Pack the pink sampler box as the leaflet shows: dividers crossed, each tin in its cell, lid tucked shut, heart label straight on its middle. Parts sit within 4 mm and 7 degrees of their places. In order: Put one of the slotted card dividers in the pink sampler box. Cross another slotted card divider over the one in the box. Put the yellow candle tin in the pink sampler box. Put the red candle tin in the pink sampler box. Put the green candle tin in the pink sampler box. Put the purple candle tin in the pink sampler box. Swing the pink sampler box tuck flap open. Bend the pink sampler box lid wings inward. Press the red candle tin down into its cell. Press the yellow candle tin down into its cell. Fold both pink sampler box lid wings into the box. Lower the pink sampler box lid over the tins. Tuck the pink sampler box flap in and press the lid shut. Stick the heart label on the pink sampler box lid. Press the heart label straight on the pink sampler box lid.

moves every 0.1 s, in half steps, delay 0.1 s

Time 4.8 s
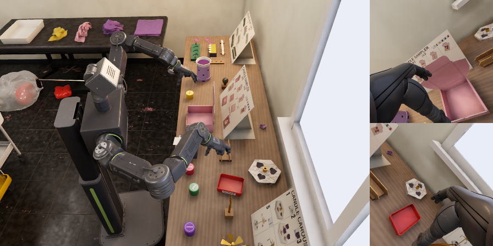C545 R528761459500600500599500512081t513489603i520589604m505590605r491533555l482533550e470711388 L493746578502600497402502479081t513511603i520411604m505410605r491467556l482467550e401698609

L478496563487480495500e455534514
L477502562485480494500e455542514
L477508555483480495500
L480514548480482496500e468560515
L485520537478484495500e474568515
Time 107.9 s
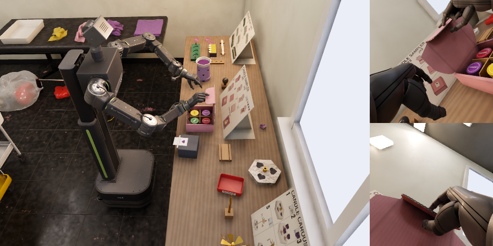C545 R522781582596520521521402499018t512521604i512566604m505537557r491535550l482534545e438767513 L509797630541589482420545540037t512495605i513427606m505464562r492467556l482467550e424746701

R510528496i500503497m500500504r500500503
R510526496i500497499m500500504r500500502l500500501
R508520497i500492501m500499504l500500501
R506512496i500488502m500500502r500500502l500500501
Ri500486502l500500501
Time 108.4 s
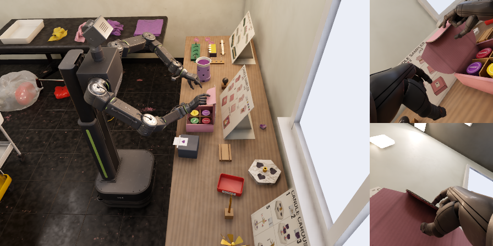C545 R524785582596520521521402499023t512519604i513572603m505536562r491534554l481533548e438769516 L508797630541589482420545540037t512495605i513427606m505464562r492467556l482467550e424746701

Ri500485501r500500501l501500501
Ri500485500r500499501l501500501
Ri501486499
Ri501488499l500500501
Ri501490499
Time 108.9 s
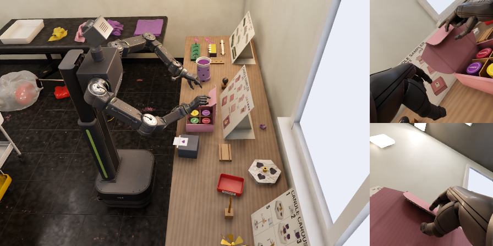C545 R525786582596520521521402499016t512519604i512559605m505536562r491534556l482533549e438769516 L508797630541589482420545540037t512495605i513427606m505464562r492467556l482467550e424746701

Ri501492499
hold
hold
Ri500496499
R494494500499500502500t500495500i500502500 L498488499499498497500t501508500i500492500
R483484499498500504500t500490500i500509500 L496466498498498495500t501513499i500487499
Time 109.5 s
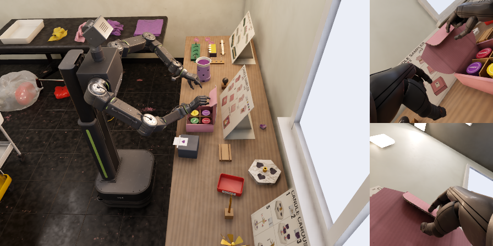C545 R524786582596520521521402499016t512518604i513557605m505536562r491534556l482533550e438769516 L509797630542589482420545539039t512496605i513425606m505464562r492467556l482467550e424746701

R475472498500500504500t500485500i500518500 L498436499496498490500t500514498i500486498
R468464498500500504500t500482500i500524499 L499404497493498486500
R466460499500500504500t500481500i501528497 L518390494491496481500t500505499
R466456499t500485499i502524494 L545394486489496478500
R454458501i501509498 L578420480488494476500
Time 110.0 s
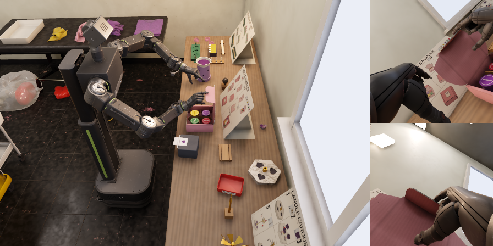C545 R519779582595524521524403499059t512493604i513593602m505536562r491534556l482533550e437768510 L511780629550584479424555535061t512511603i513411604m505464562r492467556l482467550e423743703

R435464501i500497501e474516468 L605452472488494476500e560522449
R421466502501498503500i499495502e461532464 L615494472488494476500
R419460501498498504500e463528465 L612534471488496476500
R453454483497498507500 L585572477488496476500
R507456451495498513500 L550602484488494476500
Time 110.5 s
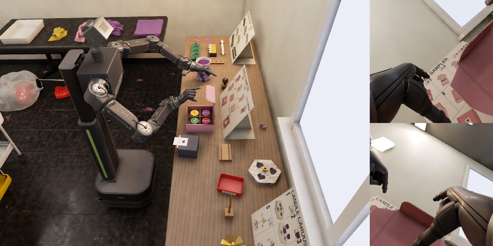C545 R506772582594527521527404500061t512490603i513589604m505536562r491534556l482533550e431771502 L533778624564572474433569528061t513511603i513411604m505464562r492467556l482467550e434753691

R553464420493496517500 L520612493491494481500
R575476397492496518500 L504602500494494484500
R579484383493496521500e487438432 L497576503
R577492376493496521500e486436436
R575502375493496523500 L495520502499498497500
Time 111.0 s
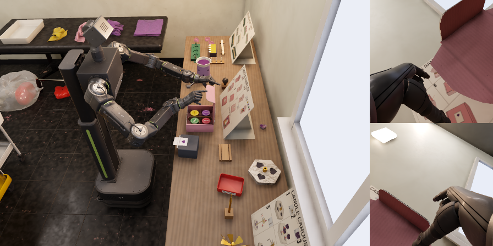C545 R519768563589540522540408506060t512490603i513589604m505536562r491534556l482533550e429760489 L537795623571565473440576523061t513511603i513411604m505464562r492467556l482467550e428776679

R572516378491496522500
R566540389490498524500
R554570407489498526500
R536598435489496526500e500510504
R520618463490496524500e504524517
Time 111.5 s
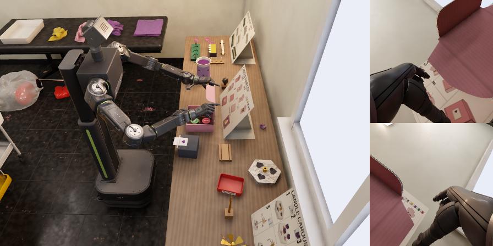C545 R532778542580556521554417513060t512490603i513589604m505536562r491534556l482533550e426756484 L536796623572564473440577523061t513511603i513411604m505464562r492467556l482467550e427778678

R507616483492498520500e505532524
R500596496494498515500e505534526
R498566499496500509500e504524521
R498536499498500506500
hold
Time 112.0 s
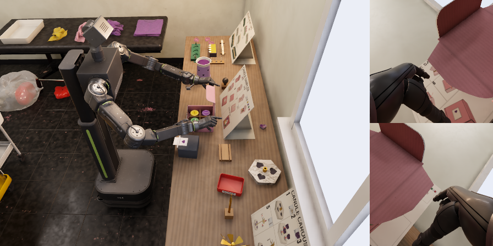C545 R533796540574564520562423517060t512490603i513589604m505536562r491534556l482533550e427761487 L536796623572564473440577523061t513511603i513411604m505464562r492467556l482467550e427778678

hold
hold
R497498501
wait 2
R497498503 L497498501
L497498503
hold
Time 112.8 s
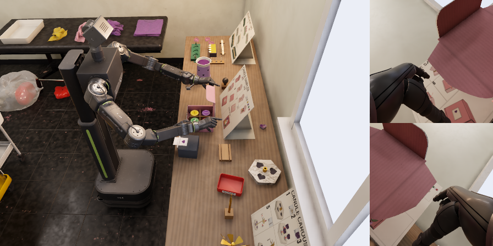C545 R533797540574565520563424517060t512490603i513589604m505536562r491534556l482533550e427761488 L536796623572564473440577523061t513511603i513411604m505464562r492467556l482467550e427778678

hold
hold
R498496514 L499496487
R499496528 L498496473
R494496536 L493496465
R487498538 L484498465
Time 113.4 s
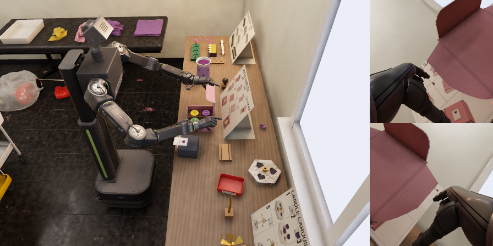C545 R533797542574565520563424517060t512490603i513589604m505536562r491534556l482533550e428761489 L536796621572564473440577523061t513511603i513411604m505464562r492467556l482467550e428778677

R476498531 L473498471
R468498526 L464498477
R462498523 L460500481e489498515
R460498524 L458500481e489498515
R460498529i505501500 L458498476i505499500e491500511
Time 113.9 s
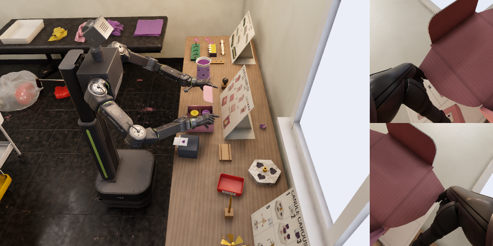C545 R528797547574565520563424516060t512490603i509588603m505536562r491534556l482533550e427762488 L531796617572564473440577522060t513511603i509412603m505464562r492467556l482467550e426778679

R462498534 L458498470i506499500
R467498534i506502500 L464500468i506499500
R474498537i505502500 L469502465i505498500
R480498537i504502500e511500511 L476502464
R484498539e514500514 L480500464i503497499
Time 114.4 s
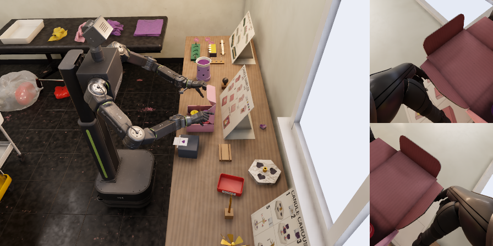C545 R521796553574565520563424516060t512490603i514589604m505536562r491534556l482533550e426762488 L524796611572564473440577522061t513511603i514412604m505464562r492467556l482467550e424779680

R487494536e514498514 L485496463
R491494531e514498514 L490492468i501499500
R495494524i501499500 Li500498499
hold
L495496491
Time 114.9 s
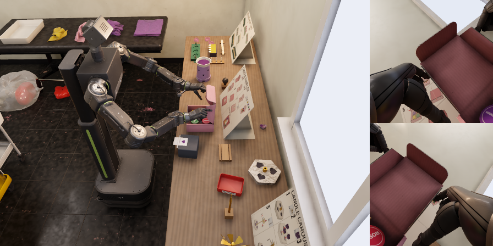C545 R520796559574565520563424516060t512490603i512589604m505536562r491534556l482533550e428762490 L522796606572564473440577522060t513511603i511413604m505464562r492467556l482467550e425780678

Li504496499
Li505496499
hold
Ri505500500 Li506496499
Ri504497502 Lt500499500i505500501
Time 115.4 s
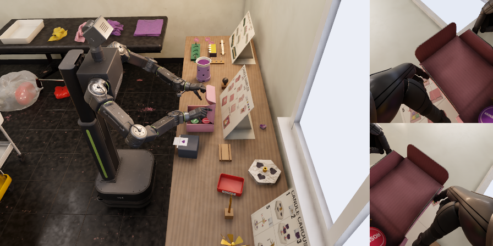C545 R520796559574565519563424516060t512490603i511589603m505536562r491534556l482533550e428762490 L522796606572564473440577522060t513511603i511412603m505464562r492467556l482467550e425780678

R498496490t500506501i502487503 L498496510t500494501i502511502
R497496471t500511501i501482502 L499496528t500488501i502517502
R501494457500494506500t500512501i501485501 L505494541501506507500t500485501
R507488453502490516500t500512500i501491500 L512488544501510518500t500487500i501512500
R515480463504486528500t500511500i500495500 L517480533499514528500t500488500i500509500
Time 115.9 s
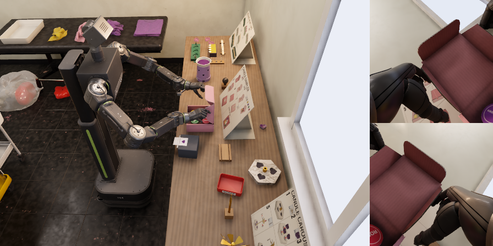C545 R519795555572566521564425517041t512501605i512572605m505536562r491534556l482533550e426760486 L522795610570565472439576523039t513497605i513428606m505464562r492467556l482467550e425776682

R518476477504484536500t500512500i500496500 L519474521500516537500t500494500i500504500
R522472489505482541500t500504500i500496500 L522470509499518543500t500495500i500503500
R521470496506480544500t500503500i500496500 L522470505499520545500t500496500
R522468498505480545500t500502500 L523470501499520545500
R522468498505480545500t500502500i500497500 L522470500498520547500t500498500i500504500
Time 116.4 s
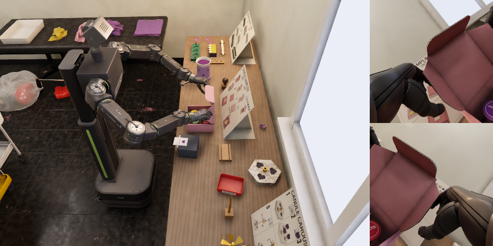C545 R523792552550581531578443523027t512512605i512565606m505536562r491534556l482533550e431744484 L526791612547581464425558531026t513487604i513435605m505464562r492467556l482467550e437753688

R522468498506480544500t500499500i500499500 L519472497499520545500t500501500i500501500
R521470496505482541500t500502500 L518474499498518542500t500499500
R522470494504484538500 L525466508498514536500e560306391
R522472494503486534500t500502500 L528462516500510532500e544356395
R519472495502488531500 L525464517504512532500e532414407
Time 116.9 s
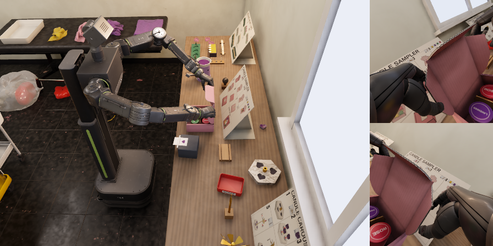C545 R527787552520590539588466533024t513514605i512564606m505536562r491534556l482533550e441719496 L529787610517589457416536541024t513486604i513436606m505464562r492467556l482467550e449718674

R516474502502486531500e533460583 L516476504505514535500e526462422
R516476513502486531500e531488576 L512482492504514536500e525492428
R510482524502488527500e527506561 L507488479503510529500e522506442
R502490538e517512542 L497492464501506518500e516510461
R492496544e510510524 L489496454e509508478
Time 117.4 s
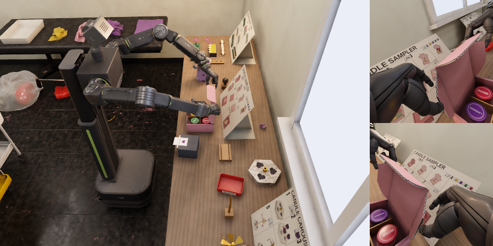C545 R530783554497590542590483541023t512514605i512564606m505536562r491534556l482533550e446714509 L533782610494591458415517549024t512487605i513436606m505464562r492467556l482467550e453714662

R485498548498498499500e505508509 L481498453500502500500e503508493
R481500546500498496500t501501500e502506501 L478498454500500496500t501496500i500499500e501506498
R480500548500498494500i501505501e500506500 L476500453499502493500t501495500i501501500e502506501
R480500548i500513502 L476500453t502488500i502504500m500500499r500500499l500500499e502506496
R487500525500500496500t504505500i500504500 Lt501488498i502512498m500500497r500500497l500500498
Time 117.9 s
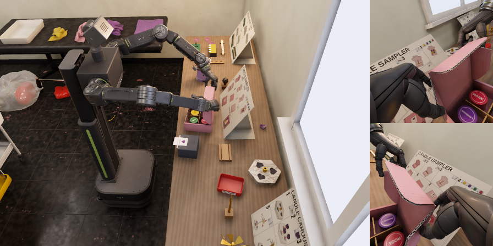C545 R528782562497591542589484542028t509509605i513563606m505536562r491534556l482533550e446714509 L530782602494591459415517550026t512489605i512437605m505464562r492467556l482467550e453713662

R493500512t505508500i500501500 Lt501489498i502511498l501500498
Rt506509500i500499500 Lt500493499i501502500m500500497l501500498
Rt505508499 Lt499505501i499490502m500500502r500500502l500500502
Lm500500502r500500502l500500502
Lm500500503
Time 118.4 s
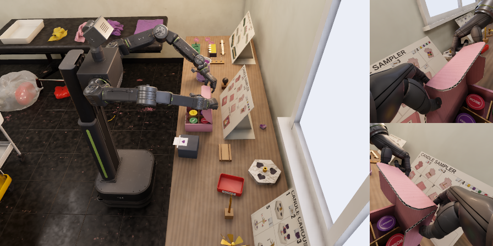C545 R527783564498591542589483542024t513514604i513564606m505536562r491534556l482533550e446714509 L529782600494591458416518550016t513481604i513441605m505464560r492467554l482467549e453714662

Lm500500503
Lm500499504
hold
L497498501
R496498500t502501500
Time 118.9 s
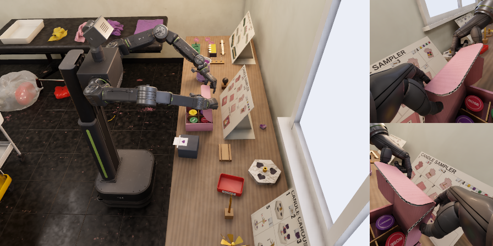C545 R527783564498591542589482542020t514517604i513564606m505536562r491534556l482533550e446714509 L529782600494591458416518550023t512485604i512436606m505463563r492467555l482467550e453714662

Rt502500500 L496498498
R496496500t502499501
hold
Rt501498501 Lm500500499
hold
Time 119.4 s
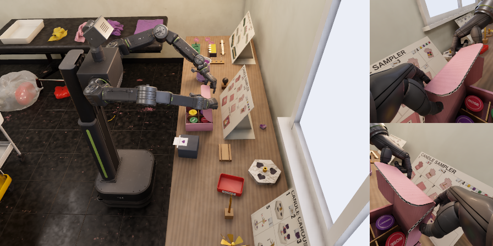C545 R527782564498591542589482542021t513516605i513564606m505536562r491534556l482533550e446714509 L528782600494591458416518550023t512485604i512436606m505463564r492467555l482467550e453714662

hold
Rt501499500
Rt501499500
hold
R497496492t501499500 L496492505
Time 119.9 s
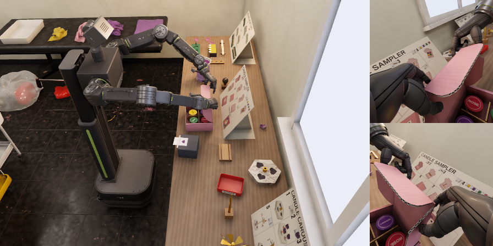C545 R527782564498591542589482542023t513515605i513564606m505536562r491534556l482533550e446714509 L528782599494591458416518550023t512485604i512436606m505463563r492467555l482467550e453714662

R496492479 L494480510
R496484468t501499499 L490470518
R495476461 L489460521
R492464462t499500500 L487456525
R490454468e484480476 L487452527
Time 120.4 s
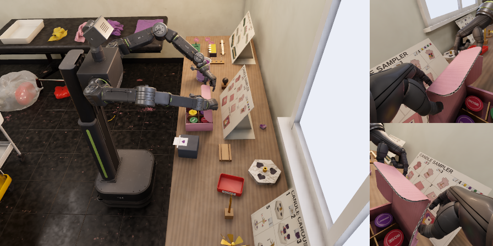C545 R526780560499591542589482542024t514514604i513564606m505536562r491534556l482533550e444712506 L527778602494591458416518550023t512485604i512436606m505463563r492467555l482467550e451709665

R487448473 L486452529e484476524
R488446478 L489452528
R489458485 L491462522
R492474492 L492476514
R497488497
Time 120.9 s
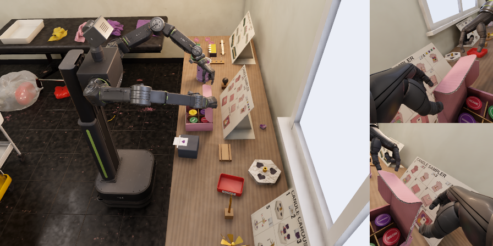C545 R525771555499591542589482542024t513514605i513564606m505536562r491534556l482533550e441706502 L526769607495591458416518550023t512485604i512436606m505463563r492467555l482467550e448704669

L497496501
R498498499
hold
hold
hold
R496498498
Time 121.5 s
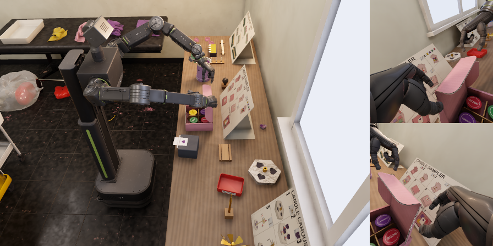C545 R525770554499591542589482542024t513514605i513564606m505536562r491534556l482533550e441706502 L525768608494591458416518550023t512485604i512436606m505463563r492467555l482467550e447704669

hold
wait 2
R496476498t500497500i500503500
R496450498t500492500i500508500
R497414501t500489500i500511500
R497388501501500498500
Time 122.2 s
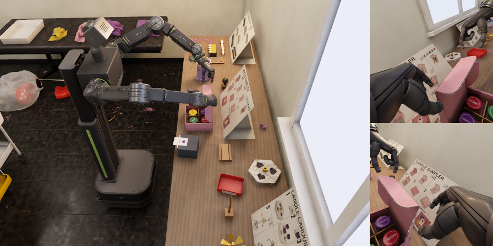C545 R525764554499591542589482542033t513508605i513571606m505536562r491534556l482533550e439702502 L525768608494591458416518550023t512485604i512436606m505463563r492467555l482467550e447704669

R497372501
R496372500e479450513
R496388500e485462511
R496414498
R498446499
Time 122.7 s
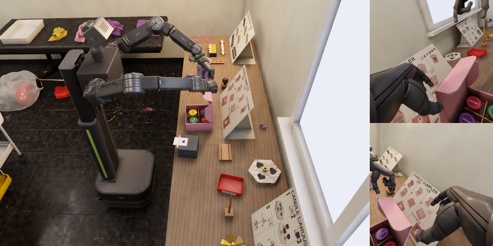C545 R524741554499591542589482542041t513503605i513575606m505536562r491534556l482533550e434691504 L525768608494591458416518550023t512485604i512436606m505463563r492467555l482467550e447704669

hold
hold
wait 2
R496498500
R500496506503500499500
R503490523511500494500
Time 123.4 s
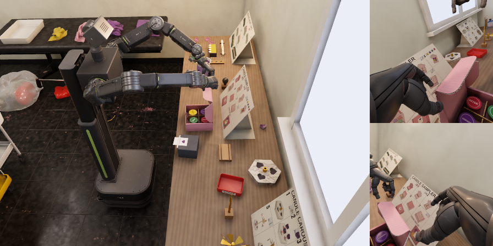C545 R525737554499591542589481542041t513503605i513575606m505536562r491534556l482533550e434690505 L525768608494591458416518550023t512485604i512436606m505463563r492467555l482467550e447704669

R514482545523502486500e514522502
R524470566537506479500e518532499
R534460579550514473500e523542497
R542450580559526473500e526552494
R550450566565540479500e528566490
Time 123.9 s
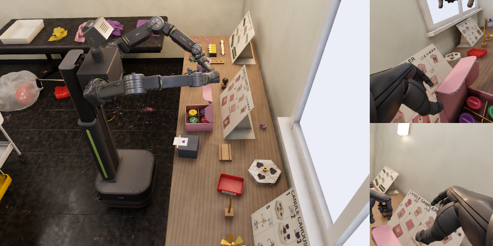C545 R531731568514576563587460529041t513503605i513575606m505536562r491534556l482533550e437695504 L525768608494591458416518550023t512485604i512436606m505463563r492467555l482467550e447704669

R554462542564556492500
R550490516557566513500e528586485
R536520491543568533500e523590481
R517536468520554545500e514584478
R497530455496532542500e507568477
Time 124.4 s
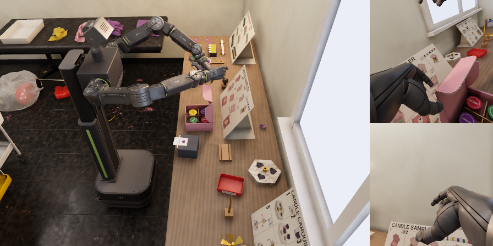C545 R541728572539554574591465477041t513503605i513575606m505536562r491534556l482533550e441710501 L525768608494591458416518550023t512485604i512436606m505463563r492467555l482467550e447704669

R480514448477506534500e499554476
R466504451468484526500e498538480
R457506456463468521500e496528483
R454516459457458515500e498520488
R454522464456450508500
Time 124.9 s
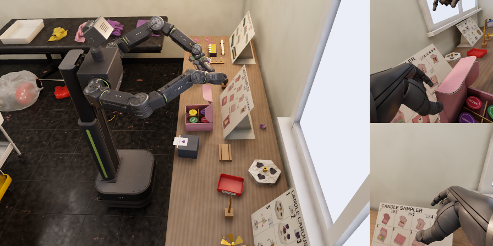C545 R535732561522575563597480489041t513503605i513575606m505536562r491534556l482533550e440718496 L525768608494591458416518550023t512485604i512436606m505463563r492467555l482467550e447704669

R457526469458446502500
R459522472461446499500
R462516478469448496500
R466512482476454495500e504504502
R472508489484462496500e503502503
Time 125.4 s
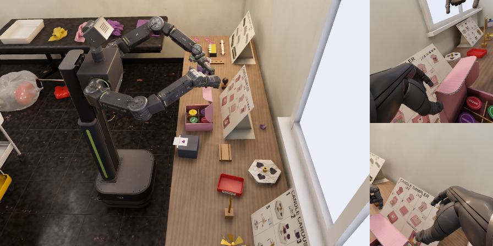C545 R527737555503589546594482529041t513503605i513575606m505536562r491534556l482533550e440721494 L525768608494591458416518550023t512485604i512436606m505463563r492467555l482467550e447704669

R480504492489472495500
R484500496494482498500
hold
hold
hold
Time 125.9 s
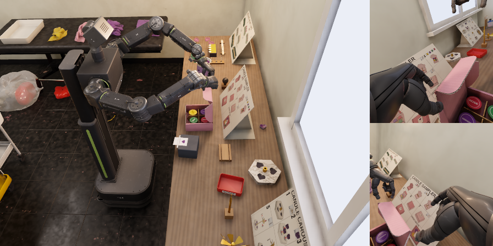C545 R524737554499591542589482542041t513503605i513575606m505536562r491534556l482533550e439721493 L525768608494591458416518550023t512485604i512436606m505463563r492467555l482467550e447704669

hold
R484516508494498498500
R468536515489498495500
R447562528482496492500
R432580534478494491500
R420592542473492491500e481510473
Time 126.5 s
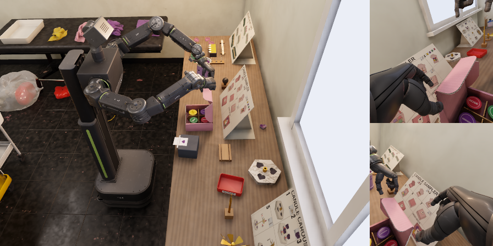C545 R520744557501593536588482544041t513503605i513575606m505536562r491534556l482533550e437722489 L525768608494591458416518550023t512485604i512436606m505463563r492467555l482467550e447704669

R414600545472490490500e485508479
R413604548472490490500e492510488
R415606547470490490500e502514501
R424610548468490489500e511522511
R434616549466488488500e522524526
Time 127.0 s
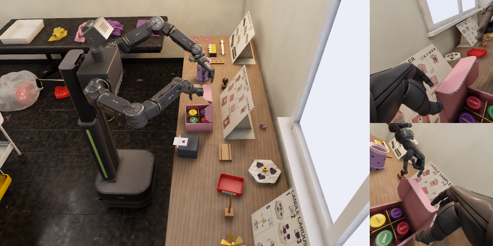C545 R504765565506598517584486552041t513503605i513575606m505536562r491534556l482533550e435725487 L525768608494591458416518550023t512485604i512436606m505463563r492467555l482467550e447704669

R457622547464488487500
R482626544464488487500
R521622537464488487500
R553614529464490487500
R578602521467490486500
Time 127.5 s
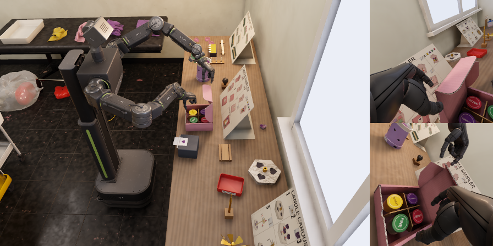C545 R500790573514599493578493562041t513503605i513575606m505536562r491534556l482533550e443733498 L525768608494591458416518550023t512485604i512436606m505463563r492467555l482467550e447704669

R586588516470492488500
R578570511476492490500e530530584
R560552506482494492500e519522564
R538530503e512512544
hold
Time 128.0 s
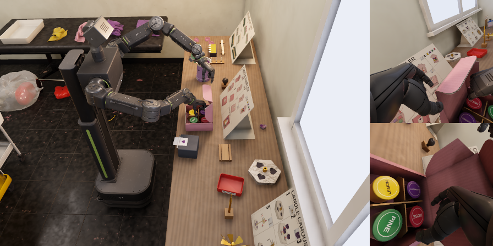C545 R515806576521595476575501567041t513503605i513575606m505536562r491534556l482533550e448739513 L526768608494591458416518550023t512485604i512436606m505463563r492467555l482467550e447704669

hold
R501498498
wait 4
R499498497
hold
hold
hold
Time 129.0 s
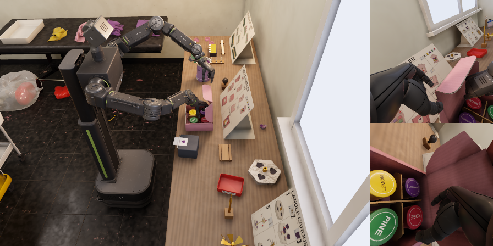C545 R517807576522594475574500567041t513503605i513575606m505536562r491534556l482533550e448739514 L525768608494591458416518550023t512485604i512436606m505463563r492467555l482467550e447704669

R505514498
R512532496
R517550496
R515560495
R510558498501500498500
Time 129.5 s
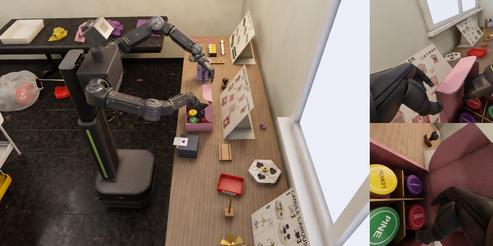C545 R520814575522594475574501567041t513503605i513575606m505536562r491534556l482533550e449743516 L525768608494591458416518550023t512485604i512436606m505463563r492467555l482467550e448704669

R503550499
R501530498
R498514499
hold
hold
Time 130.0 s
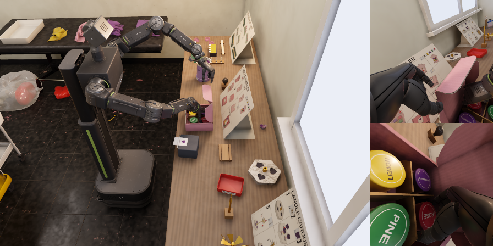C545 R520820575522594475574500567041t513503605i513575606m505536562r491534556l482533550e448748519 L525768608494591458416518550023t512485604i512436606m505463563r492467555l482467550e447704669

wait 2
Rt500502500i500499500
Rt500508500i500493500
Rt500511500i500490500
Rt500510500i500490500
Rt500501500i500499500
Rt500505500i500495500m500500498r500500498l501500498
Rt501509499i501491499m500500497
Rr500500497
Rt501513499i501488499m500500497l500500498
Ri501487499m500500497r500500498
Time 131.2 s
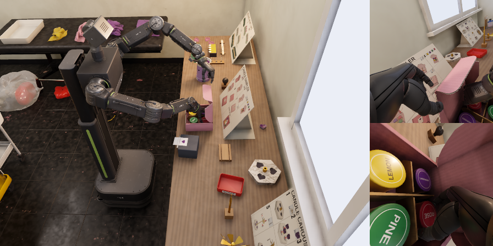C545 R520820575522594475574500567032t513509605i513570605m505537559r491533553l482533548e448748519 L525768608494591458416518550023t512485604i512436606m505463563r492467555l482467550e447704669

Rr500500498l500500498
Rt500513499m500500497r500500498l500500498
hold
R496498500m500500497r500500498l500501498
R494494500
R493494501
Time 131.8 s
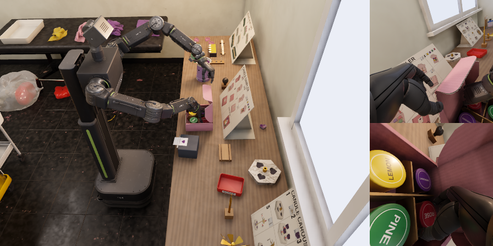C545 R520820575522594475575500567031t512509605i513569606m505537554r492533550l482534544e448748518 L525768608494591458416518550023t512485604i512436606m505463563r492467555l482467550e447704669

R493498501m500501499r500501498l500501499
hold
R495502502
hold
hold
